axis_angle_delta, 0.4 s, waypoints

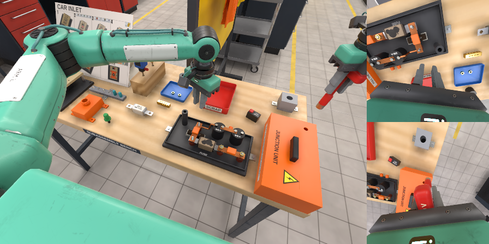R 642 -256 216, 0 -1 -100, 37 -93 0, 21. L 570 116 111, 1 0 -100, 48 88 0, 19. Base. Camera 129 24 545, 60 21 -77, 32 -95 0

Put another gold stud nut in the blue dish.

right position: 0.0 0.0 0.0; gripper: 0.0
left position: -7.5 -7.5 -0.9; rotation: 0.00 0.01 -1.00 51.6
base: 0.0 0.0 0.0
